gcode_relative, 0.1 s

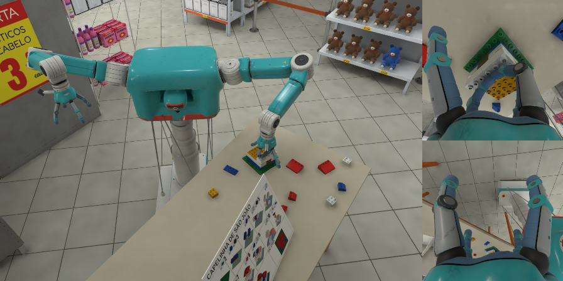R 326 -394 326, 0 1 -100, -70 71 0, 126, tips 0 -73 123, 72 0 123, 0 72 123, -72 0 123. L 362 403 65, 1 1 -100, 57 -82 0, 0, tips 0 7 110, 86 0 116, 0 -3 108, -86 0 117. Base. Camera 1345 169 1137, -71 -1 -70, 2 100 -3

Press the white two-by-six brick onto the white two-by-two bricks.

T1 G91 G1 X-0.3 Y0.0 Z0.1
T2 G91 G1 X-0.6 Y0.9 Z-3.8 A0.4 B0.2 C0.0 S0.5
T2 M100 (thumb) 0.0 -5.9 -5.4
T2 M100 (index) -1.9 0.0 0.6
T2 M100 (middle) 0.0 7.9 -7.8
